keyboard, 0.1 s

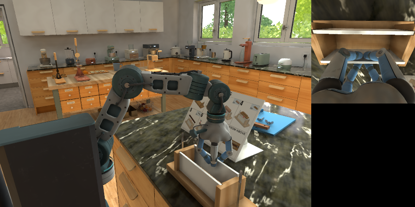R 197 444 653, 1 100 -1, 27 1 96, 10, tips 0 -15 156, 15 0 156, 0 14 155, -14 0 156. Base. Camera 553, -1 32 95, 100 3 0

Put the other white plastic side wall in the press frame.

> f3 x10
